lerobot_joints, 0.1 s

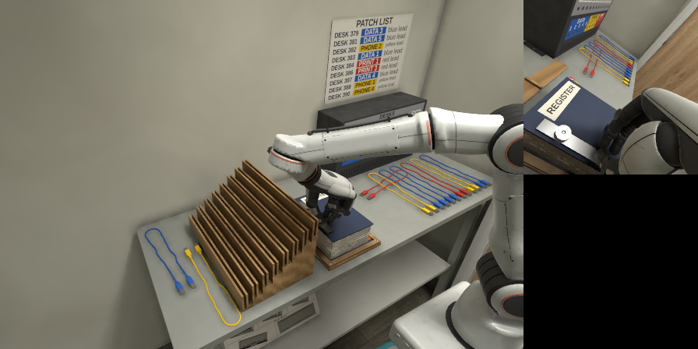R joints -46 12 96 -70 125 94, 444 230 126, 1 -2 -100, 0 -100 2, 8, tips 19 53 174, 33 81 177, 9 83 176, -14 59 85, -31 58 77. Torso joints 345. Base. Camera -99 695 705, 76 -37 -53, -45 -89 -1
{"j1.pos": -45.6, "j2.pos": 12.0, "j3.pos": 95.8, "j4.pos": -70.1, "j5.pos": 124.5, "j6.pos": 94.4, "grip.pos": 6, "thumb_x.pos": 19.2, "thumb_y.pos": 52.6, "thumb_z.pos": 174.2, "index_x.pos": 33.2, "index_y.pos": 81.3, "index_z.pos": 176.9, "middle_x.pos": 9.1, "middle_y.pos": 82.5, "middle_z.pos": 176.4, "ring_x.pos": -14.5, "ring_y.pos": 58.9, "ring_z.pos": 84.6, "little_x.pos": -30.8, "little_y.pos": 57.7, "little_z.pos": 76.9, "t1.pos": 344.6, "forward.pos": 0.0, "left.pos": 0.0, "turn_left.pos": 0.0}

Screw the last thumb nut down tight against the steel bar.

{"j1.pos": -43.4, "j2.pos": 16.0, "j3.pos": 91.1, "j4.pos": -70.3, "j5.pos": 132.5, "j6.pos": 96.3, "grip.pos": 2, "thumb_x.pos": 22.3, "thumb_y.pos": 56.5, "thumb_z.pos": 174.3, "index_x.pos": 33.2, "index_y.pos": 79.4, "index_z.pos": 176.9, "middle_x.pos": 9.1, "middle_y.pos": 81.0, "middle_z.pos": 176.4, "ring_x.pos": -14.5, "ring_y.pos": 60.0, "ring_z.pos": 81.6, "little_x.pos": -29.9, "little_y.pos": 58.2, "little_z.pos": 74.9, "t1.pos": 344.4, "forward.pos": 0.0, "left.pos": -0.1, "turn_left.pos": 0.0}
